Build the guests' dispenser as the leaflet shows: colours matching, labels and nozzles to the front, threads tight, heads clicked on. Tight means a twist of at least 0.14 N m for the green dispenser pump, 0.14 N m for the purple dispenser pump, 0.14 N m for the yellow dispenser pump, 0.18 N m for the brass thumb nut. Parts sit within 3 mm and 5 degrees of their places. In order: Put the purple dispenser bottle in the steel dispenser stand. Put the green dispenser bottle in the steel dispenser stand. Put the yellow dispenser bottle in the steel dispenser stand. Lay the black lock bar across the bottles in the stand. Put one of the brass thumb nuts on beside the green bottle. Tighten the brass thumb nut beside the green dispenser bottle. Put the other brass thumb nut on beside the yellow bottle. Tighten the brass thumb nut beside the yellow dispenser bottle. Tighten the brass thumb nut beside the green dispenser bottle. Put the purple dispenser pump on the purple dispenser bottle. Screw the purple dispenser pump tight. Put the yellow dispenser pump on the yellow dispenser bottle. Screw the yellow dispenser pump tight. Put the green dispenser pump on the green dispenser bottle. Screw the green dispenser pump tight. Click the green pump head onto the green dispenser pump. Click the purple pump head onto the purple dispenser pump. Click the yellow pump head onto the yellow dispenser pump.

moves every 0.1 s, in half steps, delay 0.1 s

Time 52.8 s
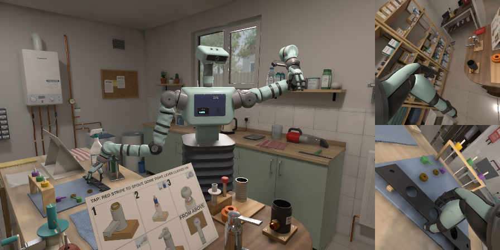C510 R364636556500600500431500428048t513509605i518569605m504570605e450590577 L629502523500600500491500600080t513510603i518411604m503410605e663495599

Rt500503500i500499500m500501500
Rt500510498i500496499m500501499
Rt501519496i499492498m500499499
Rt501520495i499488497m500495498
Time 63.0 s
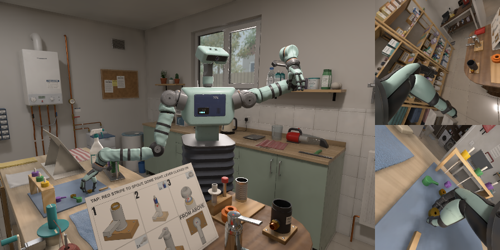C510 R367637529500600500419500441021t513522605i518555606m503556605e454589565 L629502523500600500491500600080t513510603i518411604m503410605e663495599

R500480502t501510497i499494498m500497499
R500460504500498500500
R508436515500492500500i500493498
R515418533500482500500
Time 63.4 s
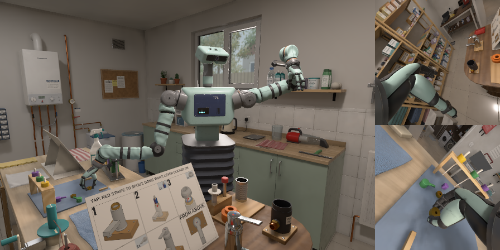C510 R367631530500600500420500440019t513524604i517555605m503556605e455589564 L629502523500600500491500600080t513510603i518411604m503410605e663495599

R528416558500468500500t501510497i500492498e502504518
R538422577500458498500
R541432588500452498500t501510498
R544440596500448498500
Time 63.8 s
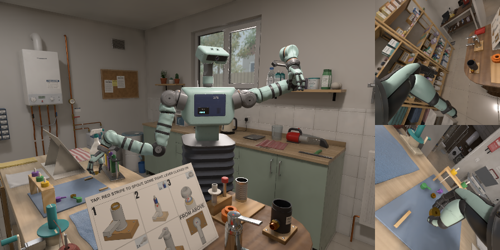C510 R374613544499600500438499422019t513524604i518555605m503556605e456590568 L629502523500600500491500600080t513510603i518411604m503410605e663495599

R546446600500446498500
R544450598502446498500
R539458591502448498500e479492633
R536468579500454498500e486482648
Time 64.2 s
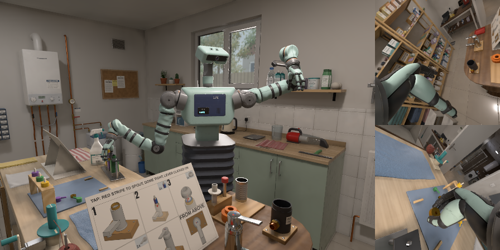C510 R384602565498600500473500404019t513523604i518555605m503556605e452591585 L629502523500600500491500600080t513510603i518411604m503410605e663495599

R530484559500468496500e498478619
R520498538500478496500e502480580
R510500519
hold
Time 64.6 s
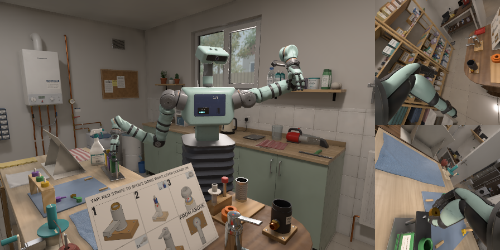C510 R389599577499600500495500400019t513523604i518555605m503556605e451588609 L629502524500600500491500600080t513510603i518411604m503410605e663495599

hold
R498500496500500498500
hold
R500498500
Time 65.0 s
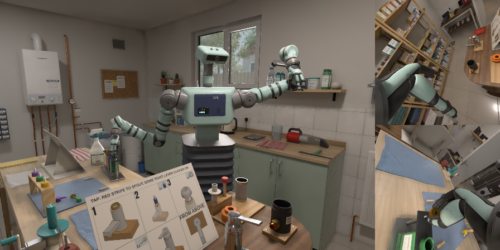C510 R389600577500600500495500400019t513523604i518555605m503556605e451587611 L629502523500600500491500600080t513510603i518411604m503410605e663495599

hold
R502510500502500502500
R504522500
R502522498
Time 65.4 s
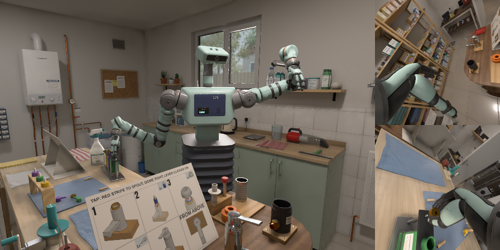C510 R390602577500600501495501400019t513523604i518555605m503556605e452587610 L629502524500600500491500600080t513510603i518411604m503410605e663495599

R500514498
R500510500
R500510500
hold
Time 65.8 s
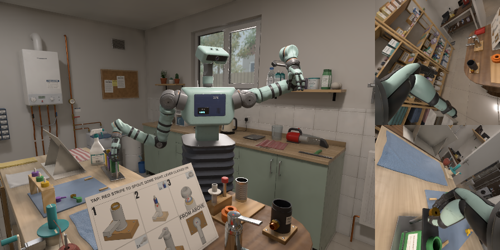C510 R390605577499600501495501400019t513523604i518555605m503556605e454589608 L629502523500600500491500600080t513510603i518411604m503410605e663495599

R500500500502500500500
hold
hold
R498498498500546500500e532518455
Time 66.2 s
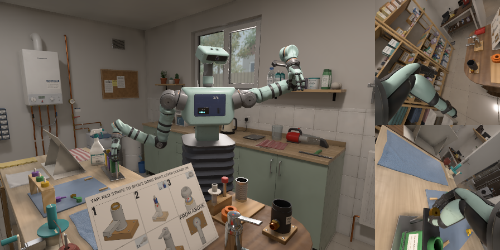C510 R390606577499600501496501400019t513524604i518555605m503556605e454589607 L629502523500600500491500600080t513510603i518411604m503410605e663495599

R498498496500590500500
R499498494500604502500e570524395
R497498494500608502500e559512346
R495498494500608500500e544488309
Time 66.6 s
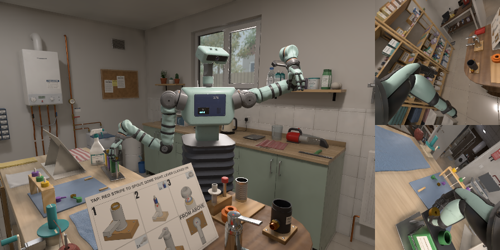C510 R390606577500600501437500423019t513523604i518555605m503556605e465593592 L630502524500600500491500600080t513510603i518411604m503410605e663495599

R497498494502608500500e531462304
R498498496502608500500e525440321
R498500498504606498500
R498500498504606498500e519442402
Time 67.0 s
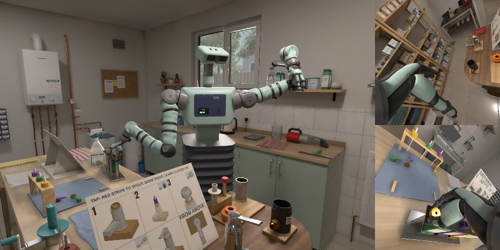C510 R389606576501600499400501494019t511523604i518554605m503556605e472586552 L629502523500600500491500600080t513510603i518411604m503410605e663495599

R496498498504608500500
R498498500504608500500
R496498498504606500500t504510497i499494498m500496499e467434429
R496498498502606500500
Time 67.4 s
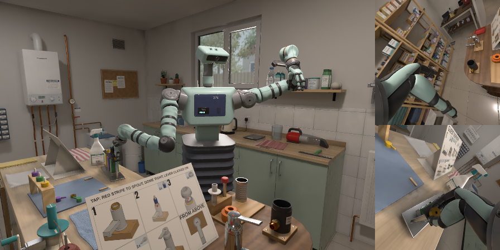C510 R389606576502600498428502569019t512524604i518555605m503557605e472573532 L629502523500600500491500600080t513510603i518411604m503410605e663495599

R496498500502608500500e433438456
R496498500502608500500
R496498500502608500500
R498498502500606500500
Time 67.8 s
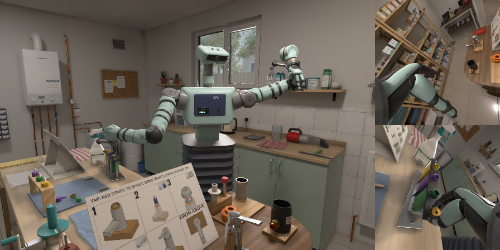C510 R389606576500600498501502600019t513525604i518556605m503557605e458559521 L629502523500600500491500600080t513510603i518411604m503410605e663495599

R498498502500606500500e394432508
R498498502500608500500t501508498i499492498
R498498502500600500500
R498498500498562498500
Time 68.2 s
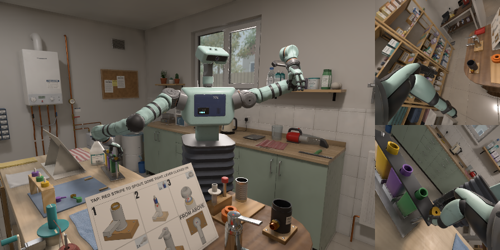C510 R389606577499600499573501568019t514525604i517556605m503557605e435543522 L629502523500600500491500600080t513510603i518411604m503410605e663495599

R498496498498522498500
hold
hold
R498498498498498502500t500506498i500494498m501497499
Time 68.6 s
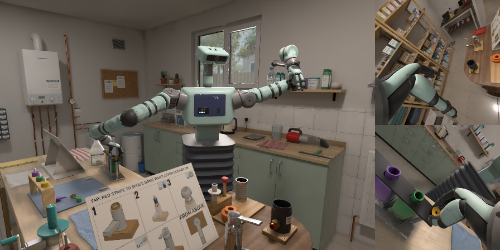C510 R389606577500600499584501554019t513524604i517556605m503557605e427538525 L629502523500600500491500600080t513510603i518411604m503410605e663495599

R498498498498494502500t500502500i500498500m500499500
R498496498500488500500t500499500i500501500m500501500
R498492498500480500500t500499500i500501500m500501500
R500482498500462500500t500498500i500501500m500502500
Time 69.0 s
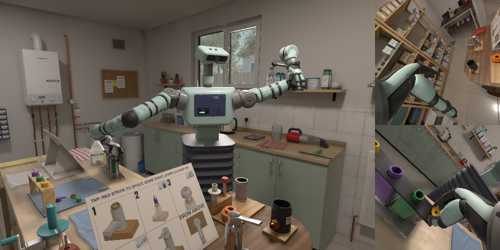C510 R388606577500600499580501560022t513523604i517557605m503558605e428538525 L629502523500600500491500600080t513510603i518411604m503410605e663495599

R502476500500442500500t500497500i500502500m500502500
R502482500500422500500t500497500i500502500m500503500
R502490500500406500500t500496500m500502500
R502494498500398500500i500502500
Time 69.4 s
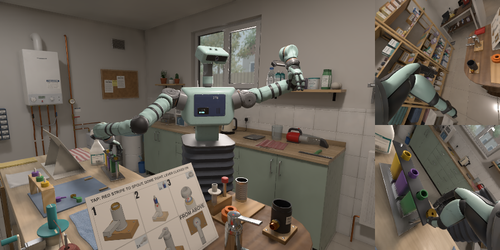C510 R388602577500600498541501591027t513521604i518560605m503561605e441545520 L629502523500600500491500600080t513510603i518411604m503410605e663495599

R500494500502398502500e599574510
R500494502502398502500
R500496502500398500500t499499500
R500496502500398500500e565564546
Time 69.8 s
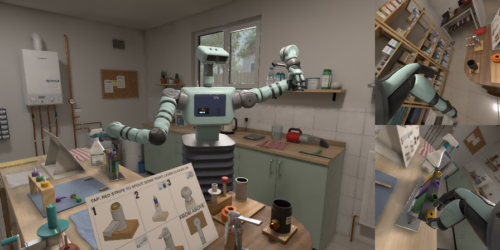C510 R389601576501600500464500593030t513518604i518561606m503561605e462560522 L630502523500600500491500600080t513510603i518411604m503410605e663495599

R500496502500406502500
R500496502500442502500
R498498502498480500500
hold
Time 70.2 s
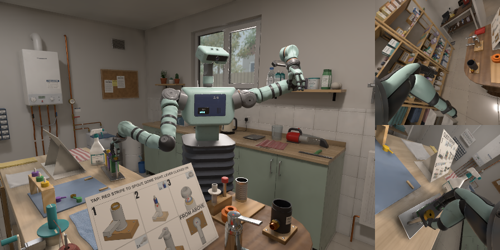C510 R389601576500600501421499561031t512518604i518561606m503561605e472571530 L630502523500600500491500600080t513510603i518411604m503410605e663495599

hold
hold
hold
R500500502
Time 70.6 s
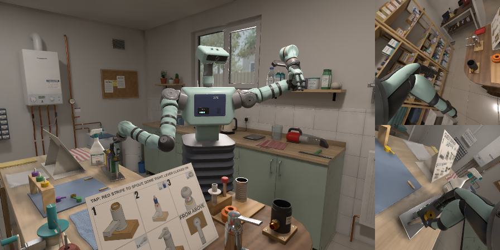C510 R389601576500600500420500561031t512518604i518561606m503561605e472572531 L629502523500600500491500600080t513510603i518411604m503410605e663495599

hold
R498500502
hold
hold
R500498502500458500500t500502500i500496500m500497500
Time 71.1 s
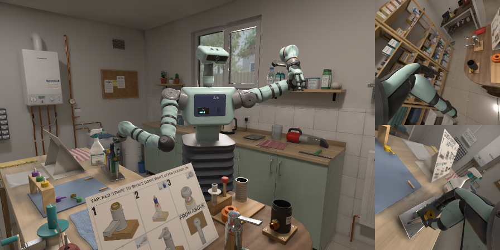C510 R389601576500600500421500561031t512518604i518561606m503561605e472572531 L629502523500600500491500600080t513510603i518411604m503410605e663495599

R500498502500418500500t500504500i500494500m500495500e505548556
R500498504500404500500m500495500
R500498504498402500500t500504501i500494500m500494500
R500496504498400500500t500503501m500495500
